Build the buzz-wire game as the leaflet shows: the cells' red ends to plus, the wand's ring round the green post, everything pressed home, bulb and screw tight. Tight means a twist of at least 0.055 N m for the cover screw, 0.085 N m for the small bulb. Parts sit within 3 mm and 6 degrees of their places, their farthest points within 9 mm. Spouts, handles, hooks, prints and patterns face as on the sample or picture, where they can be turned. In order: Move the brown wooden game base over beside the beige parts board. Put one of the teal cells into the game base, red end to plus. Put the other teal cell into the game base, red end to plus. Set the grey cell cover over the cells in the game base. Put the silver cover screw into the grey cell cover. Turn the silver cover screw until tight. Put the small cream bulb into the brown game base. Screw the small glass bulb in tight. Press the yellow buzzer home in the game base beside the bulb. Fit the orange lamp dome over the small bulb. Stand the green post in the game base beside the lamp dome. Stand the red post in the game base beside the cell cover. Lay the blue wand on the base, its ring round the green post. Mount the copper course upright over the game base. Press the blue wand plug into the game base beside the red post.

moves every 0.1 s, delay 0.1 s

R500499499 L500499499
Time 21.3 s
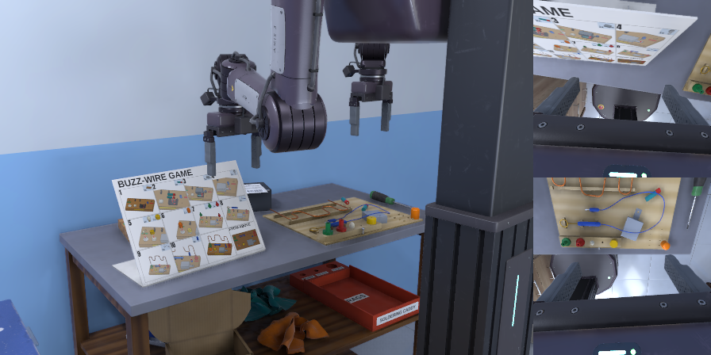C513 R567552596500600500577500564110e633454583 L482565541500600500577500564110e510526456

B500500497
B502500489
B504500477
L500500499 B505500465
B507500455
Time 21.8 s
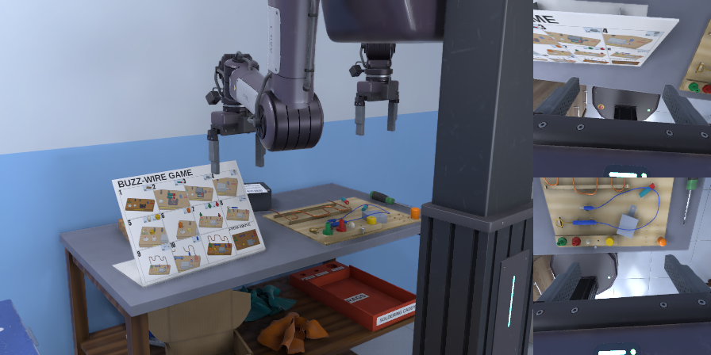C513 R572552596500600500580500560110e637454582 L485565546500600500580500561110e509526459

B508500446
R500499498 B509500439
B510500433
B511500427
B512500424
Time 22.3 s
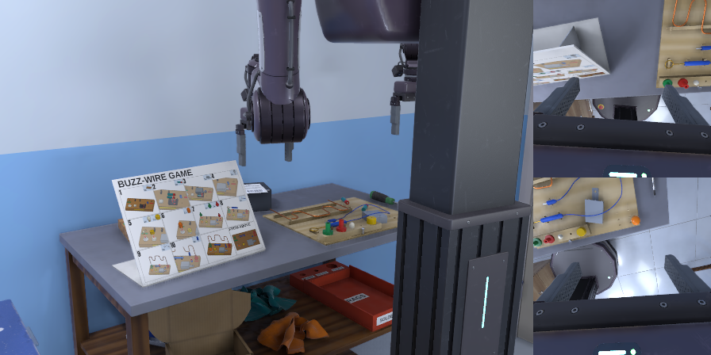C513 R598552595500600500591500541110e656454567 L502565566500600500591500541110e505526474

B512500424
B512499424
B511499426
B510500430
B509500436
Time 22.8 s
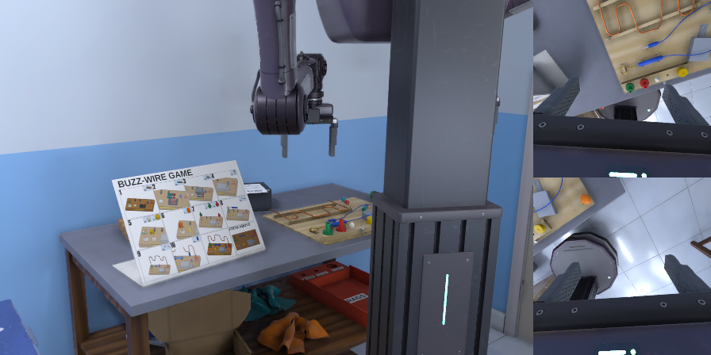C513 R630552586500600500599500513110e678454542 L529565585500600500599500513110e506526497

B509500442
B508500451
B506500461
B504500472
B503500483
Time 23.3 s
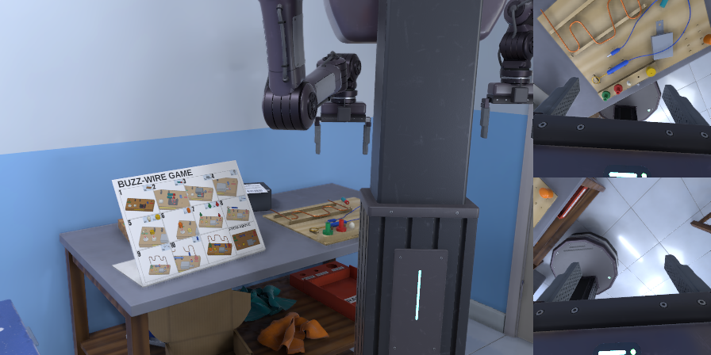C513 R649552575500600500600500494110e688454521 L549565594500600500600500494110e511526512

hold
hold
B500500500
R499501499 L499502499
R500508499e500508501 L500508499e501508502
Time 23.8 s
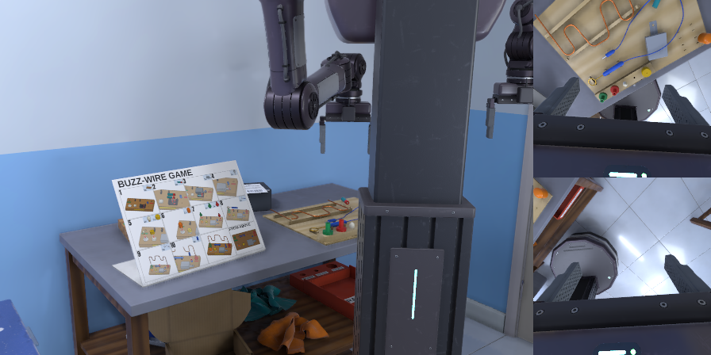C513 R650552574500600500600500492110e689454518 L551565594500600500600500492110e512526514

R500516499e500517501 L500515499e501517502
R499521499e499522502 L499521500e501521502
R498525499e499523503 L499525500e500520502
R498523500e499521503 L499524499e500520501
R499520499e499520502 L499521499e500520501
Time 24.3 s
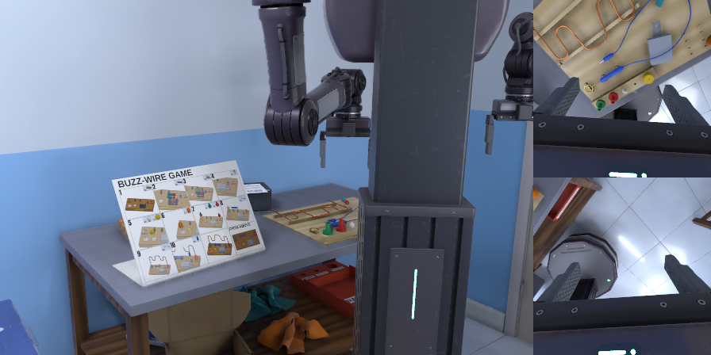C513 R651563573500600500600500492110e689463518 L552576594500600500600500492110e511534514

R499517499e500520501 L499518499e501520502
R499519498e500521501 L499519499e501520502
R499519499e500521501 L499519499e501520502
R499517499e500520501 L499518499e501520502
R499513499e500518500 L499513499e502520502
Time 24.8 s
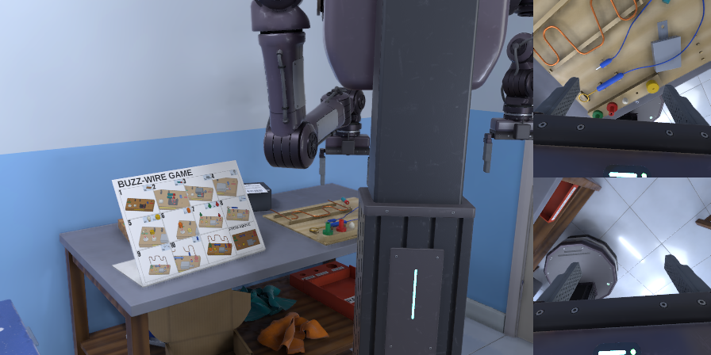C513 R651574574500600500600500492110e689474518 L552587594500600500600500492110e511545514

R499506499e500511500 L499506499e502513503
hold
hold
hold
hold
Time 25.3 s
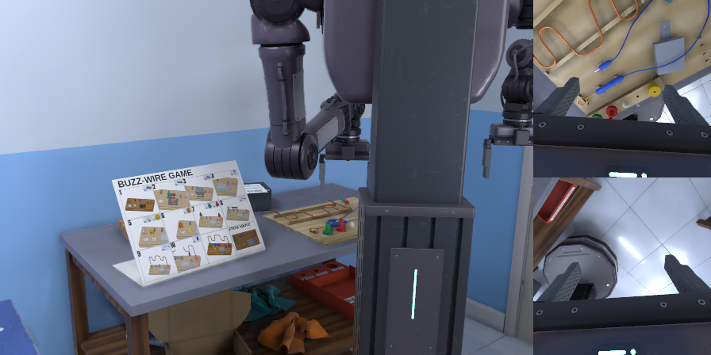C513 R651577573500600500600500492110e689479518 L552590594500600500600500492110e512551514

hold
L499499501501501500500
L500497507504504501500
L501493516508508502500
L502488524512514502500
L504483532515519504500
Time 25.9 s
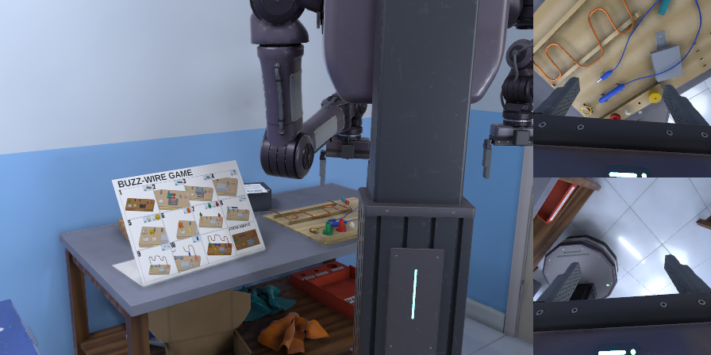C513 R651577573500600500600500492110e689479518 L552588599498600508598503483110e510551517

L506478537518524506500
L508474541521528507500
L510472541523533509500
L511471539523537513500
L510472535521540516500
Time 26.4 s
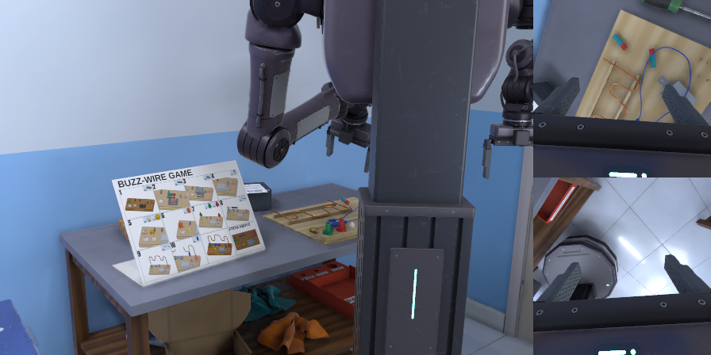C513 R651577573500600500600500492110e689479518 L557575621499589546575531441110e498547531

L507476529520542518500
L502483523517543521500e461466534
L492491516513542524500e460460532
L479499511509541526500e460457526
L464506505504539528500e460454520
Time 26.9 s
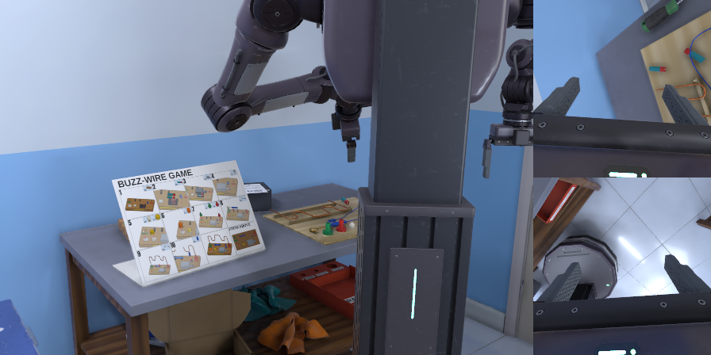C513 R651577573500600500600500492110e689479518 L558566634514573567496568427110e477530550

L448511500499535528500e460451513
L433514495495530527500e462451505
L422513489491526525500e464452498
L414510482487522523500e468455492
L411507475484517520500e471459486
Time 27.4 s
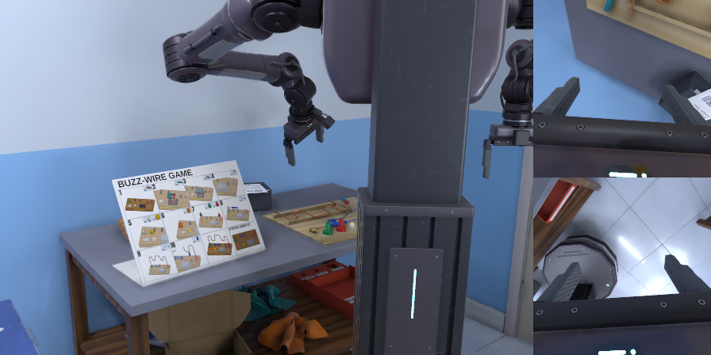C513 R650577573500600500600500492110e689479518 L524572632511585552426542448110e455504555

L414503468483512515500e475464482
L421500463482508511500e478469480
L430497459482506507500e482474479
L441495458483504504500e485479479
L452495459485502502500e488486480
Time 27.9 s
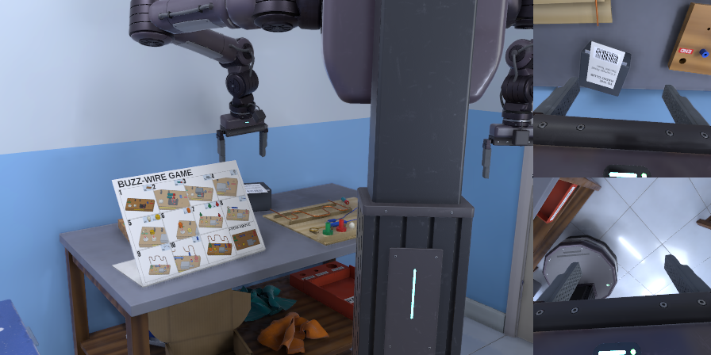C513 R650577573500600500600500492110e689479518 L480573613498598521410508456110e440484543

L463495463487500500500e491490483
L473496468490500499500e493492486
L482496475492500498500
L489497482495499499500
L495498491497499499500
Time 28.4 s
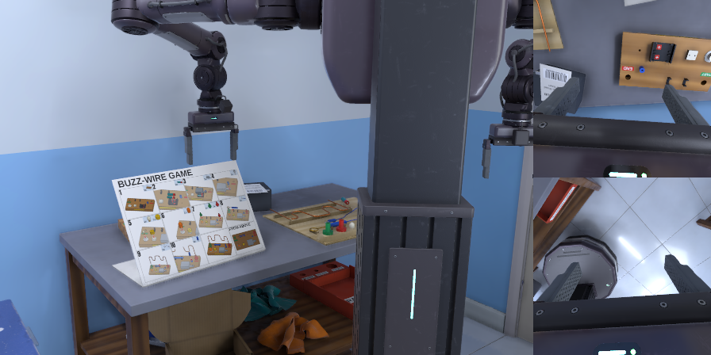C513 R650577573500600500600500492110e689479518 L463571596500600501410500456110e435479532

L498499497499500500500
hold
L501500499
hold
L498503498500500500460
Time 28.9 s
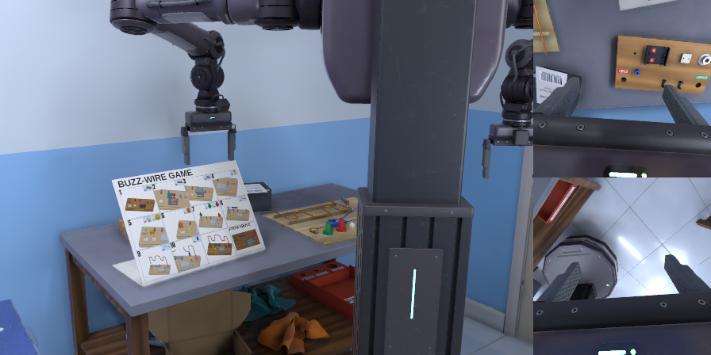C513 R650577574500600500600500492110e689479518 L463571595500600500410500456110e434479531

L489513493500500500460
L481525488500500500460
L474535485500500500460
L471541484500500500471
L473543484
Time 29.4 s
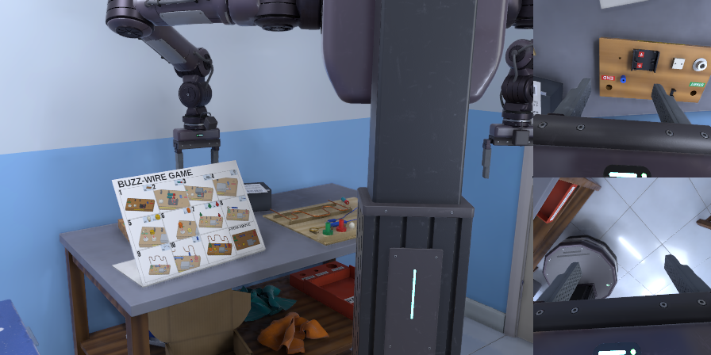C513 R650577573500600500600500492110e689479518 L453583590500600499410500456073e433480528

L479539486
L487530491
L494520496
L498509498501500500500
hold
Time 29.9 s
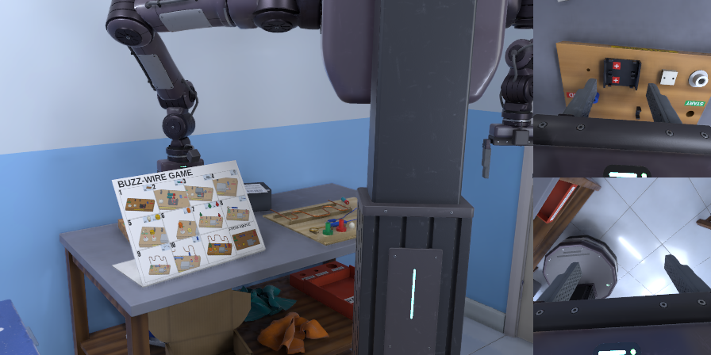C513 R650577574500600500600500492110e689479518 L445601585500600499410500456065e434484528

hold
hold
hold
L500498499
hold
hold
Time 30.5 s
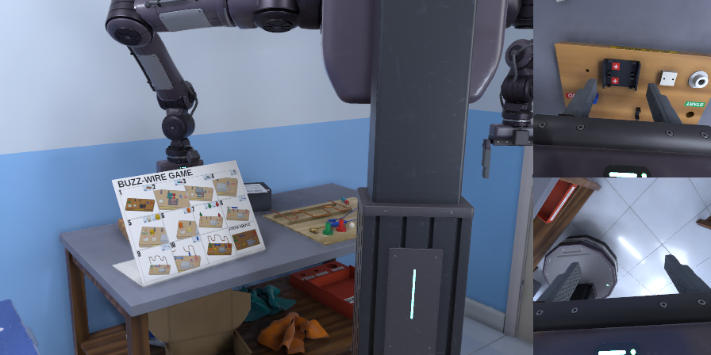C513 R650577573500600500600500492110e689479518 L445600585500600500410500456065e434484528

L502504500
L503510501500499500500
L502512500
L501510499
L500507499
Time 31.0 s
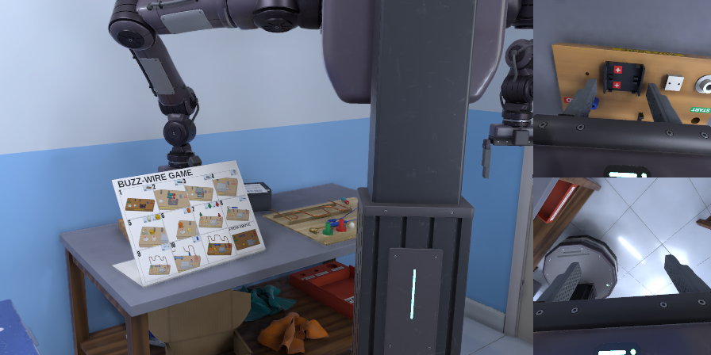C513 R650577574500600500600500492110e689479518 L446605585500600500411500455065e434485530

L500504499
hold
hold
L501499500500500500476
hold
hold
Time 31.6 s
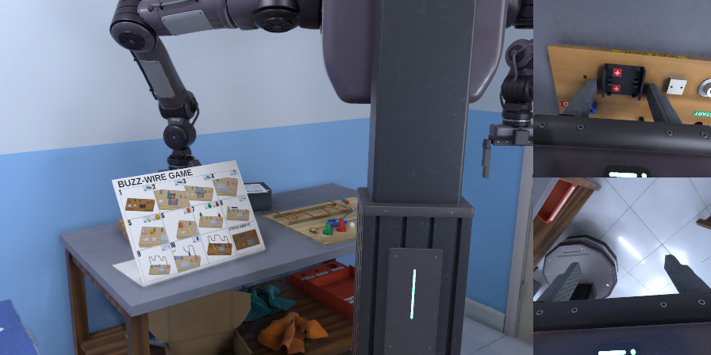C513 R650577573500600500600500492110e689479518 L446606585500600500411500455065e435486531

L500499499
hold
hold
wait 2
L501488500
L502476501500498500500
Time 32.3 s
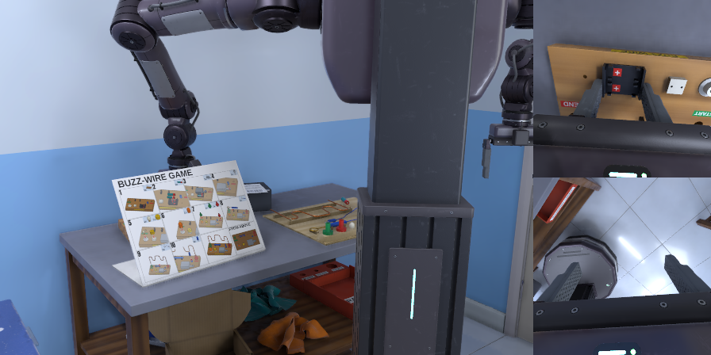C513 R650577573500600500600500492110e689479518 L446606585500600499411500455050e435486531

L503466505501496501500
L506462507501494501500
L509460511501493501500
L511464515500493500500e501493506
L512475515500495500500e503495512
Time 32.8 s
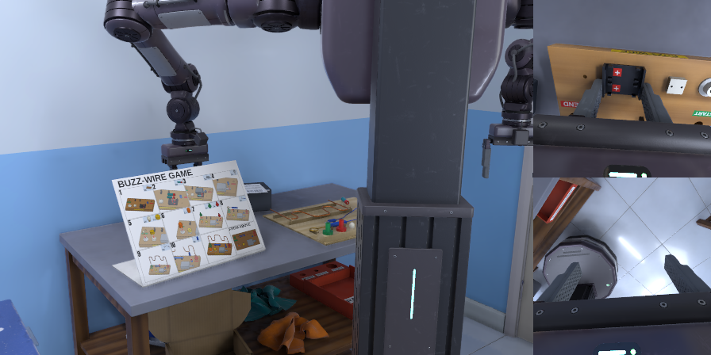C513 R650577573500600500600500492110e689479518 L449588589501600500416501446050e433482527

L509484513500497501500
L505491506500498501500
hold
L501497498
hold
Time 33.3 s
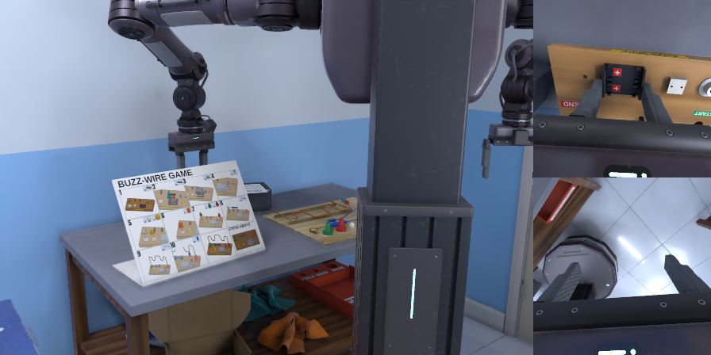C513 R650577574500600500600500492110e689479518 L452583594501600500418501442050e434480530

hold
L501497500500500502500
L501497499 B501498500
B505494500
B512487500
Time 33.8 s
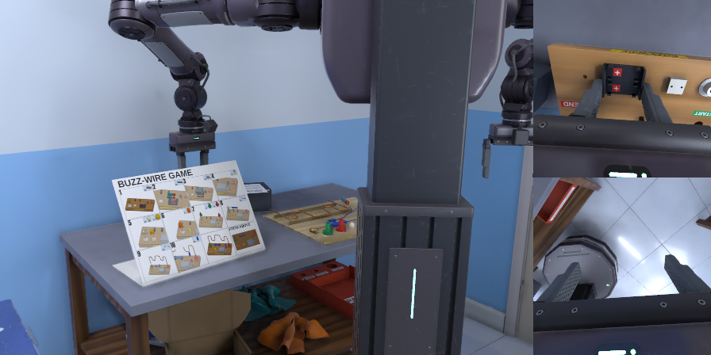C513 R650577574500600500600500492110e689479518 L452584594500600500418500442050e434480530

B518479500
B524472500
B528466500
B533461500
B536457501
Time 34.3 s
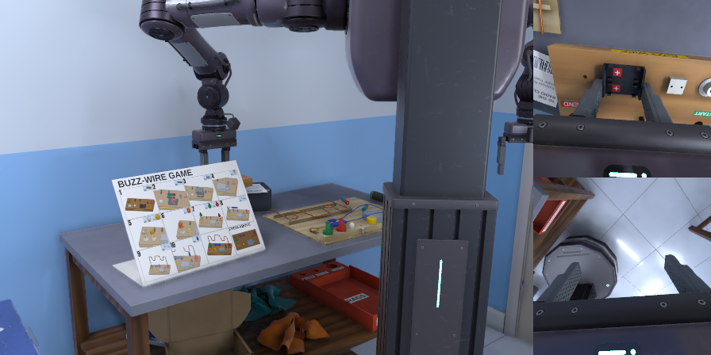C513 R666577585500600500600500492110e702479528 L468584605500600500418500442050e448480540

B540454501
B542451500
B543449500
B544448500
B544448500
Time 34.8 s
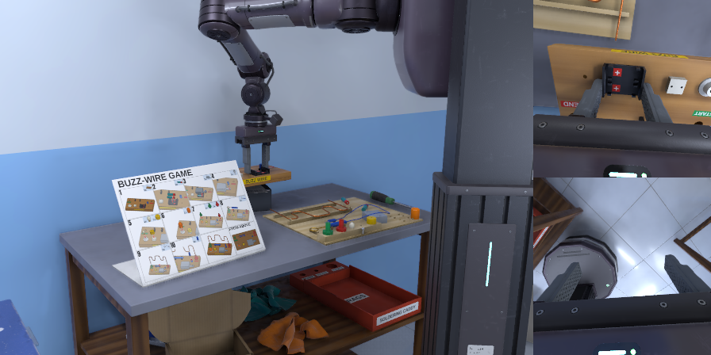C513 R694577606500600500600500492110e730479548 L496584625500600500418500442050e475480559

B542450500
B540452501
B538455501
B535459500
B530464500
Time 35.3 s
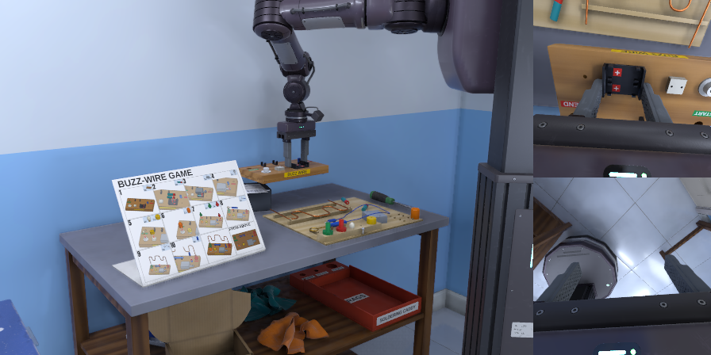C513 R723577626500600500600500492110e759479568 L524583645500600500419500442050e504480580

B526470500
B521476500
B515482500
B509489500
hold
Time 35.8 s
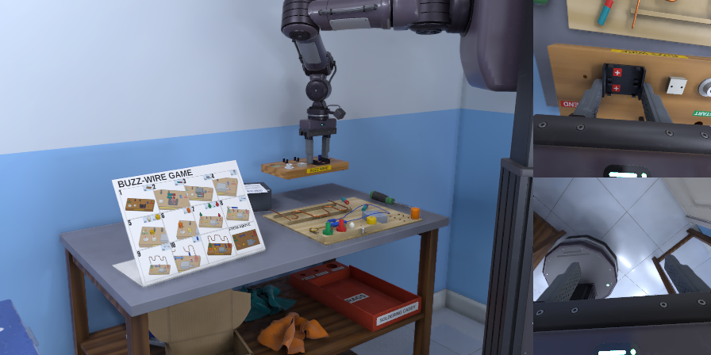C513 R738577637500600500600500492110e776479580 L539583656500600500419500442050e521480592

hold
hold
hold
hold
hold
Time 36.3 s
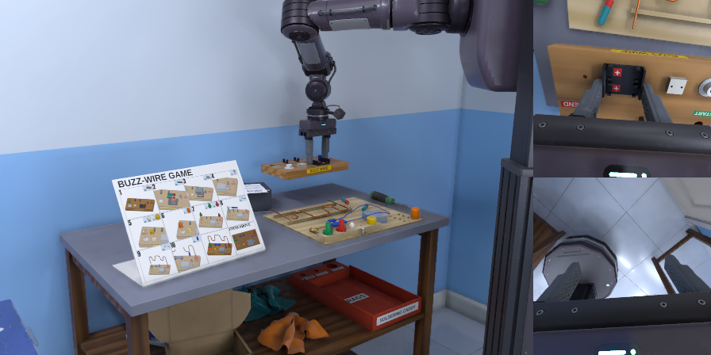C513 R737577637500600500600500492110e777479581 L539584656500600500419500442050e521480592

hold
hold
hold
R486497502504495500500 L507501505
R470494507507489500500 L513508512
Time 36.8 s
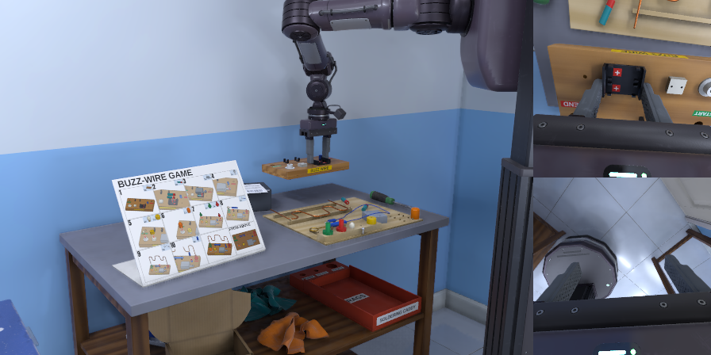C513 R737577637500600500600500493110e777479581 L539584657500600500419500442050e522480593

R458493511509485500500 L514518513
R451494512511483501500 L511525510
R446495511512482502500e491501524 L507528506
R446496511512481503500 L504527503
R446498512512481504500 L502521500
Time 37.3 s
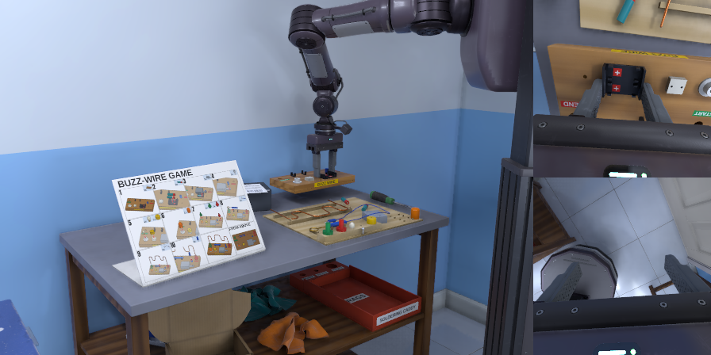C513 R711574644495598519597500524110e773480590 L545597663500600500418500442050e526485603

R446499512511481505500 L502513500
R446501511511482505500e485508525 L501508499
R446502510511482506500e483509523 L501507499
R446504510510482507500e483512521 L500504499
R446505510509481508500e481513520 L500501499
